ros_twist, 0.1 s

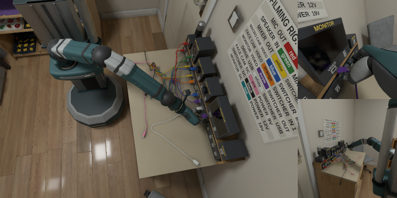R 533 714 117, -9 82 -57, 99 11 0, 7, tips 16 31 124, 16 62 125, 7 45 63. Base. Camera 737 352 996, -37 10 -92, 17 98 4

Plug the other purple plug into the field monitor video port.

twist: {linear: {x: 0.002, y: 0.013, z: -0.003}, angular: {x: -0.02, y: -0.05, z: 0.06}}
gripper: {position: 0.000}
thumb: {thumb_x: 0.000, thumb_y: 0.000, thumb_z: 0.000}
index: {index_x: 0.000, index_y: 0.000, index_z: 0.000}
middle: {middle_x: 0.000, middle_y: 0.000, middle_z: 0.000}
cmd_vel: {linear: {x: 0.000, y: 0.000}, angular: {z: 0.00}}
